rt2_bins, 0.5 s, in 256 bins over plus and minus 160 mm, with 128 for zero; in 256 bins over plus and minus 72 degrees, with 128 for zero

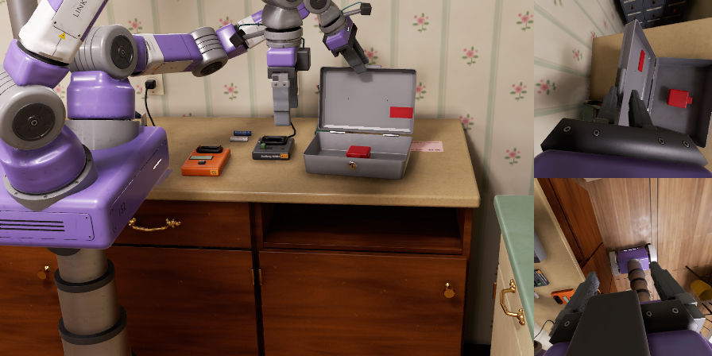R 426 58 1150, 0 0 -100, 0 -100 0, 94. L 538 618 1088, 48 29 -83, -12 -91 -39, 24. Camera 617 -1209 1567, -17 90 -40, 99 16 -5

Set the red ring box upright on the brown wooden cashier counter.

0 128 128 128 128 128 128 0 129 134 126 130 128 128 190
